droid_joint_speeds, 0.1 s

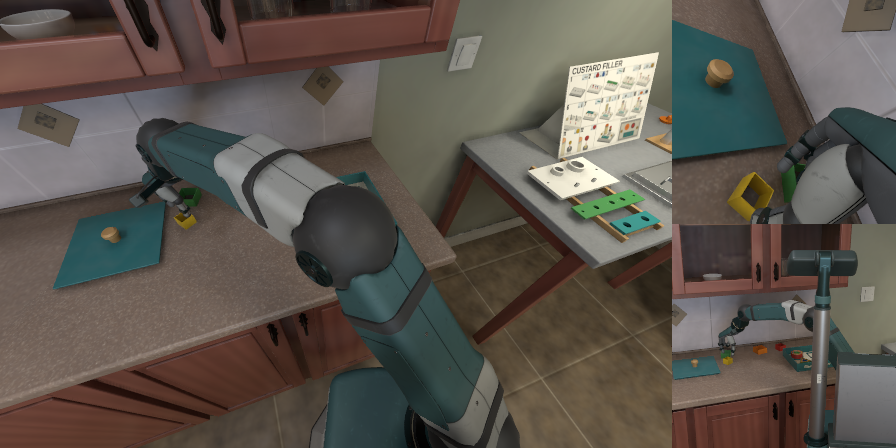R joints -58 34 68 41 -5, 412 594 973, 5 -3 -100, 46 89 0, 26, tips 15 18 125, 16 75 126, 6 43 74. Torso joints 478. Base. Head 6 50. Camera 17 182 1426, 64 7 -76, 11 -99 0

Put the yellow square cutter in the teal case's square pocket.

[0.00, 0.02, -0.03, 0.02, 0.00, 0.73, 0.000, 0.000, 0.000, 0.000, 0.000, 0.000, 0.000, 0.000, 0.000, 0.000, 0.000, 0.000, 0.00, 0.00, 0.00]
